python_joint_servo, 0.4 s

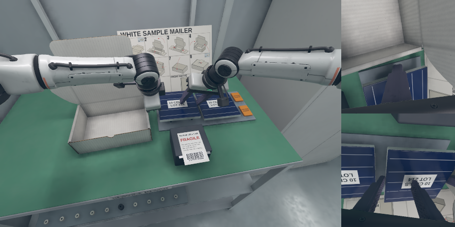R joints 94 29 -107 85 84 -49 55, 611 -82 938, 38 27 -89, -13 96 24, 61. L joints 90 19 -102 86 67 -70 -7, 591 63 931, 42 0 -91, 90 17 41, 0. Torso joints 407. Base. Head 0 48. Camera 149 0 1375, 67 0 -74, 0 -100 0
right.servo_j([1.637, 0.513, -1.876, 1.484, 1.459, -0.852, 0.963])
right.gripper.move(0.061)
left.servo_j([1.574, 0.334, -1.783, 1.501, 1.167, -1.214, -0.117])
left.gripper.move(0.000)
torso.move(0.407)
base.move(0.000, 0.000, 0.000)
head.move(-0.001, 0.836)

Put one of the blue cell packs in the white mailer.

right.servo_j([1.750, 0.593, -1.870, 1.660, 1.490, -0.904, 1.037])
right.gripper.move(0.060)
left.servo_j([1.653, 0.372, -1.730, 1.656, 1.218, -1.305, -0.052])
torso.move(0.404)
